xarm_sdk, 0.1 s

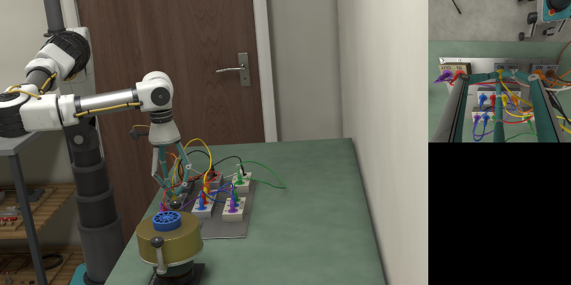R 342 -493 55, 0 0 -100, 62 79 0, 8, tips 0 -8 199, 10 6 200, -11 4 199. Base. Camera 516 -1955 664, -3 95 -31, 99 0 -11
arm.set_servo_cartesian([341.7, -493.1, 55.3, 179.8, -0.1, 142.0])
arm.set_gripper_position(37)
arm.move_thumb(0.0, -7.5, 198.6)
arm.move_index(9.8, 5.9, 199.9)
arm.move_middle(-11.0, 3.7, 199.4)
base.move(0.0, 0.0, 0.0)

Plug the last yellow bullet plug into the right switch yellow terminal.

arm.set_servo_cartesian([341.2, -493.0, 57.7, 180.0, -0.1, 142.0])
arm.set_gripper_position(52)
arm.move_thumb(0.0, -10.5, 198.6)
arm.move_index(11.8, 6.9, 199.9)
arm.move_middle(-12.0, 4.7, 199.4)
base.move(0.2, 0.0, 0.0)
